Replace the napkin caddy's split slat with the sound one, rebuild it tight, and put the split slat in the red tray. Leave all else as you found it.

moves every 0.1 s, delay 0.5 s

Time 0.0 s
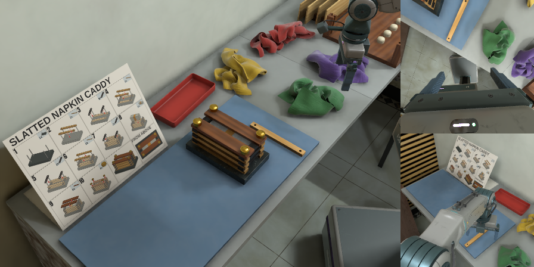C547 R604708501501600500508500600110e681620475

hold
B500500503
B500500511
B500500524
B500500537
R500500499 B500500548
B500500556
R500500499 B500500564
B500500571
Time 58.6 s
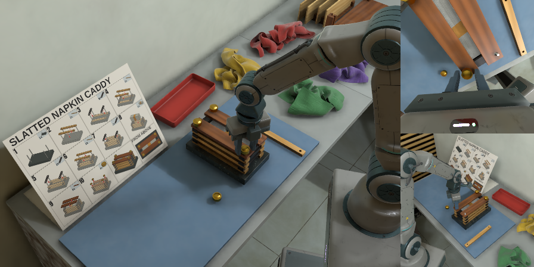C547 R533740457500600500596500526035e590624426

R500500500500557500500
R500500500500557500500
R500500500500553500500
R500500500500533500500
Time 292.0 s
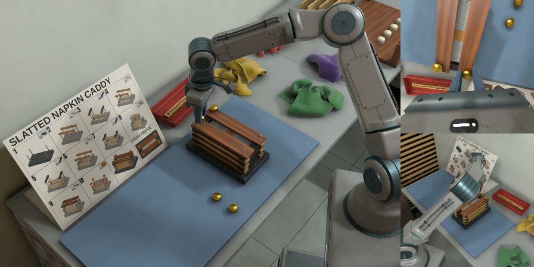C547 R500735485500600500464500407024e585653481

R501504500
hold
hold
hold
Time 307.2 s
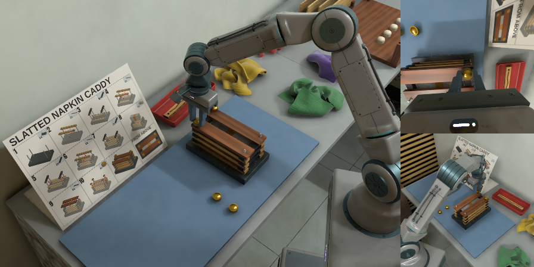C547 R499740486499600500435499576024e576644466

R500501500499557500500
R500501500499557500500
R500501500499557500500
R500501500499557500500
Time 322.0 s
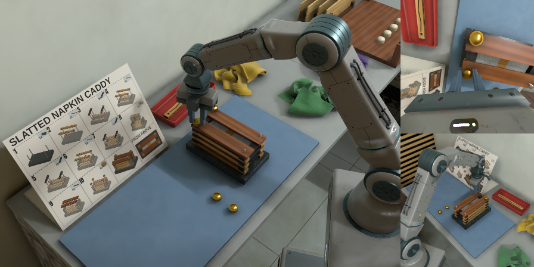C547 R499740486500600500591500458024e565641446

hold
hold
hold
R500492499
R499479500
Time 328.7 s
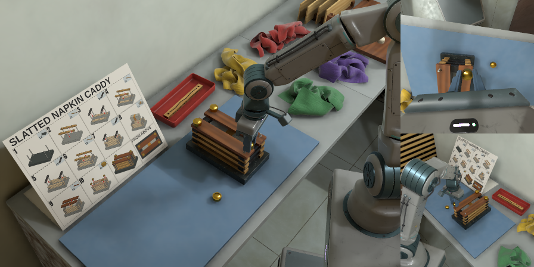C547 R535735457500600500452500412024e607626449

R497504501
R500503500
R500503500
R500503500
R500503500
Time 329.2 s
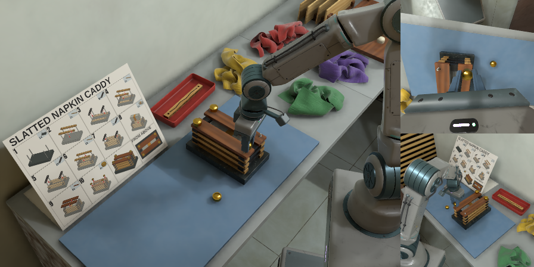C547 R533736458500600500452500412024e605628453

R500502500
hold
hold
R500502500500504500500
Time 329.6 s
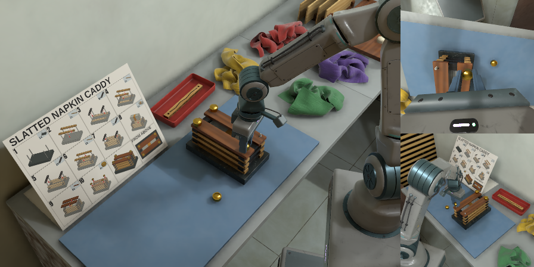C547 R533738458500600500452500412024e604628453

R500503500500511500500
R500503500500529500500
R500501500500546500500
R500500500499555499500
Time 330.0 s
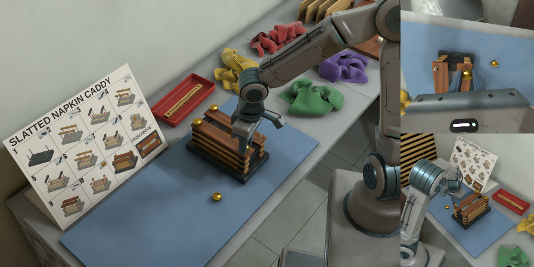C547 R533739458500600500452500412024e604628454

R500500500499556499500
R500501500499557500500
R500500501500557500500
R500500501500557499500
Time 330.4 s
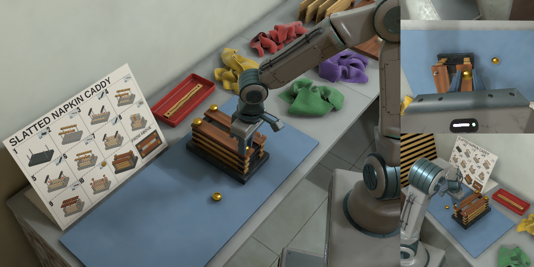C547 R533740458500600500428500430024e601627450

R500500501500556499500
R500501501500556500500
R500501501500557500500e498499494
R501500501499557500500
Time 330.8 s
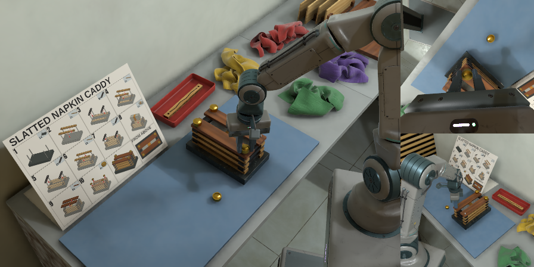C547 R533740458500600500400500496024e599625444

R501500501499557500500
R501500501499557499500
R501500500499557499500
R501500500499557500500
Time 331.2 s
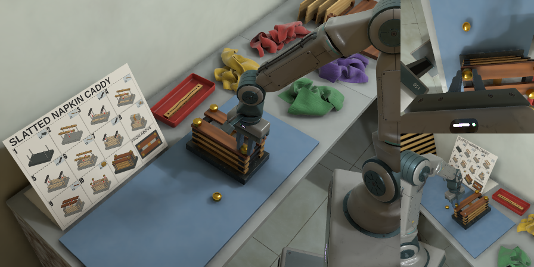C547 R533740458500600500429500571024e597624440

R501500500499557500500
R501500500499557500500
R501500500499557500500
R501500500498557500500
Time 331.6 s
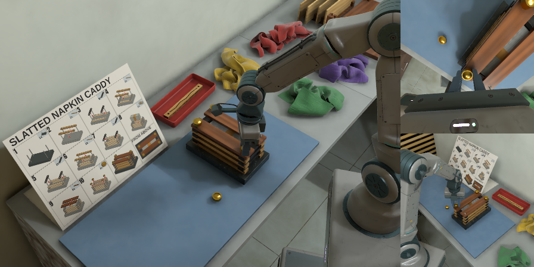C547 R532740458500600500505500600024e596624437

R501500500499557500500
R500500500499557500500e499500499
R500500500499557501500
R500500500499557501500
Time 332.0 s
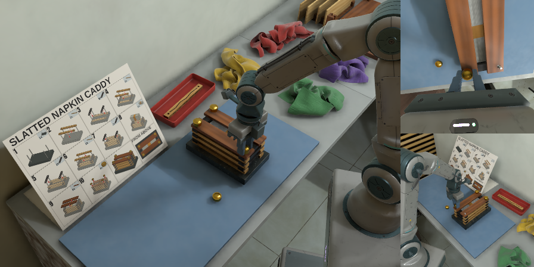C547 R532740458500600501578499563024e594624434

R500500500499556500500
R500500500499556500500
R500500500500553500500
R500500500500534500500
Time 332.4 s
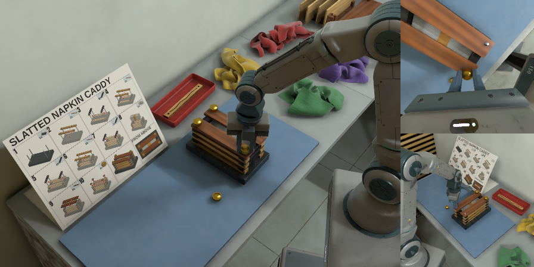C547 R533740458501600501599500485024e593624432

R500500500500513500500
hold
hold
R500500501500496500511
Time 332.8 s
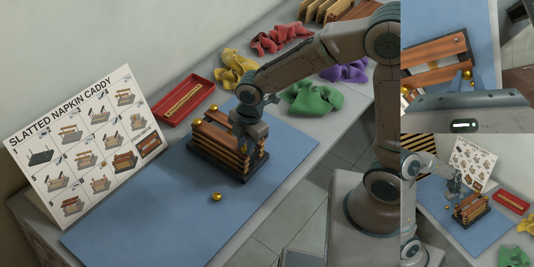C547 R533740458500600500556500417024e593624430

R500500501500489500500
R500500500500472500500
R500500499500454500500
R500500500500445500500
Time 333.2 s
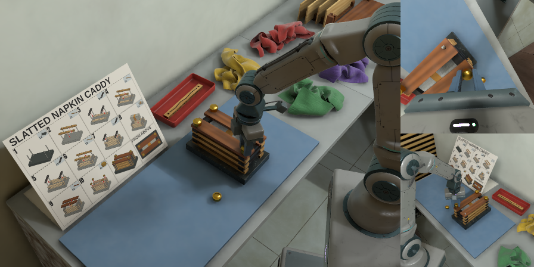C547 R533740458500600500528500404024e592624429

R500500500500443500500
R500500500500443500500
R500500500500443500500e504500508
R500500500500443500500
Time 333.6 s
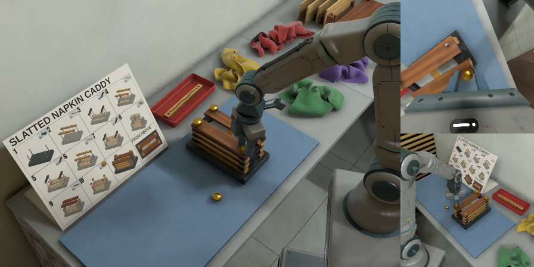C547 R533740458500600500554500416035e592624430

R500500501501443501500
R500500500501443501500
R500500499500443500500
R500500500500443500500
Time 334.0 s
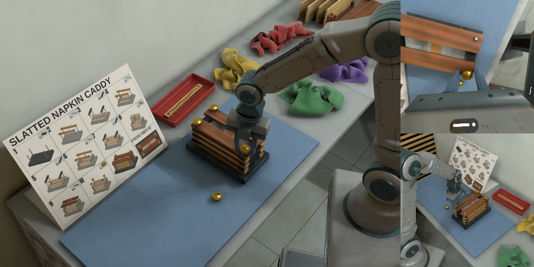C547 R533740458500600500596500473035e593624431

R499500500501443500500
R500499500501443500500
R500500500501443500500
R500500500500444500500
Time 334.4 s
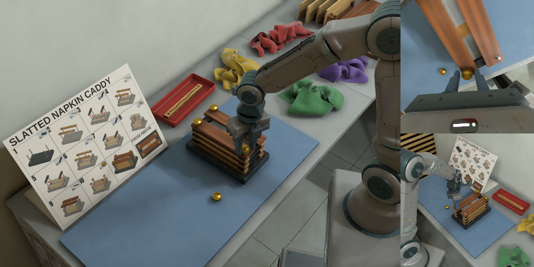C547 R533740458499600500584500554035e595624434

R500500500500444500500e504501510
R500500500501443500500
R500500500501443501500
R500499499500443500500
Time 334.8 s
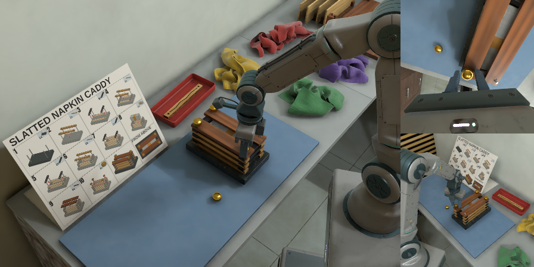C547 R533740458500600500506500600035e596624437

R500499500500443500500
R500500500501443501500
R500500500501443501500e507503515
R500500500501443500500
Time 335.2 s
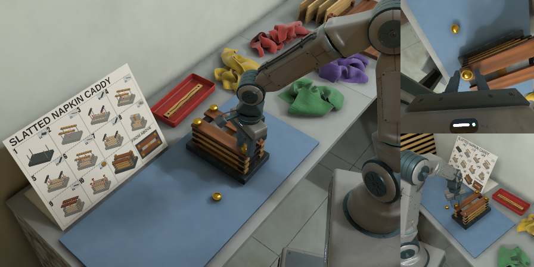C547 R533740458500600500438500579035e597625440

R500500501500444500500
R500500500500444500500
R500499499500447501500
R500500500500466501500
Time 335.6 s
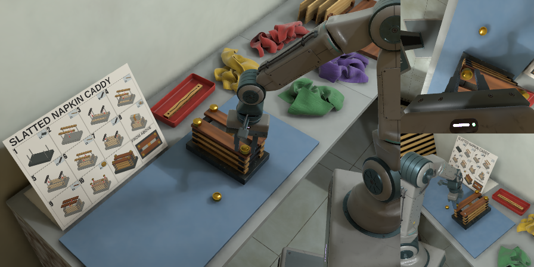C547 R533740458500600500400500496035e599626445

hold
R500500500500498500500
hold
hold
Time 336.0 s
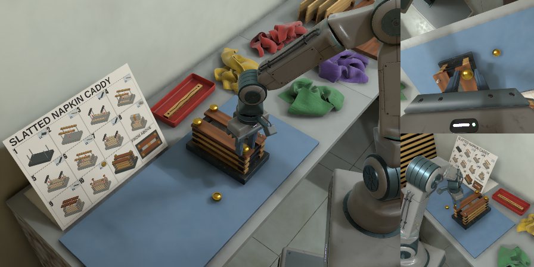C547 R533740458500600500435500424035e602628453

R500500500500505500465
R500500499500512500500
R500500499500529500500
R500501500500546499500
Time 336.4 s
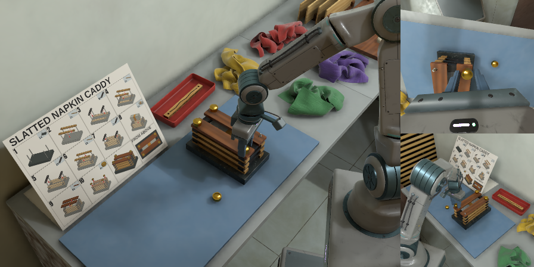C547 R533740458500600500452500412035e603629454

R500501500499555499500
R500501500499557500500
R500501500499557500500
R500501500499557500500
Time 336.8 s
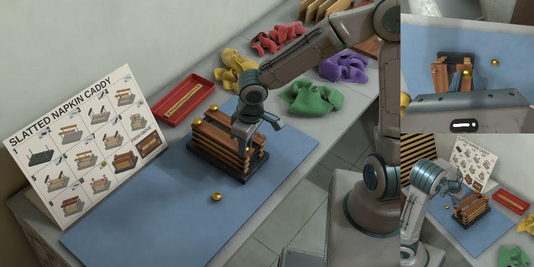C547 R533740458500600500441500419025e602628452

R500501500499557500500
R500501500499557499500
R500501500499557499500
R500501500499556500500e497500495
